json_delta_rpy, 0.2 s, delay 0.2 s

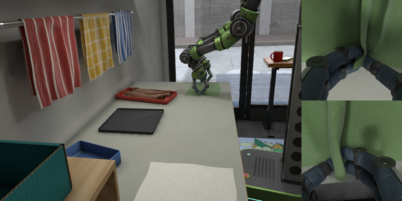R 474 -101 16, 1 0 -100, 98 18 1, 0, tips 0 -21 143, 12 -8 143, -12 -7 143. L 444 142 16, 1 0 -100, -98 -18 -1, 0, tips 0 18 143, 12 5 144, -12 5 144. Base. Camera 69 1640 515, 40 -85 -33, -91 -40 -6

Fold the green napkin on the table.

{"right": {"position": {"x": 0.1, "y": -0.5, "z": 6.8}, "rotation": {"roll": 0.2, "pitch": -1.0, "yaw": 0.0}}, "left": {"position": {"x": -3.5, "y": 0.0, "z": 6.2}, "rotation": {"roll": 0.2, "pitch": -1.0, "yaw": 0.0}, "middle": {"middle_x": 0.0, "middle_y": 1.3, "middle_z": -0.2}}}
